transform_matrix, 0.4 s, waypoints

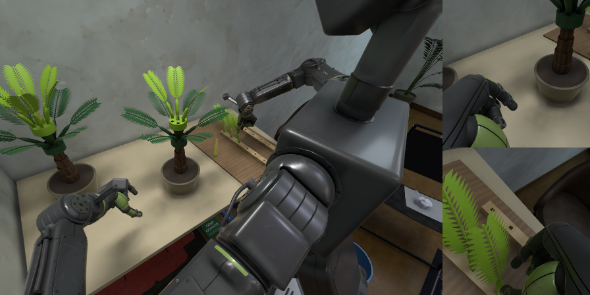R 429 -377 110, 8 12 -99, 7 -99 -11, 12, tips 15 27 124, 15 67 126, 6 43 74, -10 40 66, -22 40 59. L 396 252 208, -23 -44 -87, -88 47 -1, 40, tips 15 -9 124, 15 -85 125, 7 -43 74, -10 -40 66, -21 -39 59. Base. Camera 28 416 745, 40 -64 -66, -80 -60 9
right matrix: 0.994 0.070 0.081 0.429 0.060 -0.991 0.118 -0.377 0.089 -0.112 -0.990 0.110; gripper: 0.012; thumb: 0.015 0.027 0.124; index: 0.015 0.067 0.126; middle: 0.006 0.043 0.074; ring: -0.010 0.040 0.066; little: -0.022 0.040 0.059
left matrix: -0.414 -0.881 -0.231 0.396 -0.761 0.474 -0.444 0.252 0.500 -0.008 -0.866 0.208; gripper: 0.040; thumb: 0.015 -0.009 0.124; index: 0.015 -0.085 0.125; middle: 0.007 -0.043 0.074; ring: -0.010 -0.040 0.066; little: -0.021 -0.039 0.059
base: 0.000 0.000 0.000

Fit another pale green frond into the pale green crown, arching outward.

right matrix: 0.993 0.072 0.096 0.432 0.060 -0.991 0.118 -0.370 0.104 -0.111 -0.988 0.080; gripper: 0.013; index: 0.015 0.066 0.126; ring: -0.010 0.041 0.066; little: -0.021 0.039 0.059
left matrix: -0.414 -0.881 -0.230 0.396 -0.761 0.474 -0.444 0.252 0.500 -0.009 -0.866 0.208; thumb: 0.015 -0.008 0.124
